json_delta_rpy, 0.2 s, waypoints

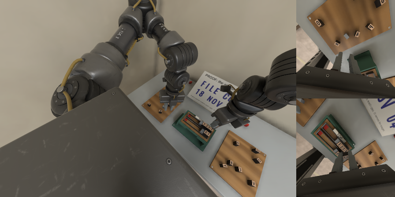R 421 -8 148, 0 -1 -100, 92 -39 0, 17. L 361 197 84, -5 -7 -100, 79 -61 0, 21. Base. Camera 98 56 549, 38 45 -81, 77 -64 0

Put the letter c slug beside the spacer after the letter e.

{"right": {"position": {"x": -5.4, "y": 42.9, "z": -3.8}, "rotation": {"roll": 0.4, "pitch": 0.0, "yaw": 18.1}, "grip": 0.00}, "left": {"position": {"x": -9.7, "y": 25.8, "z": -16.6}, "rotation": {"roll": -1.0, "pitch": 0.7, "yaw": -10.9}}}
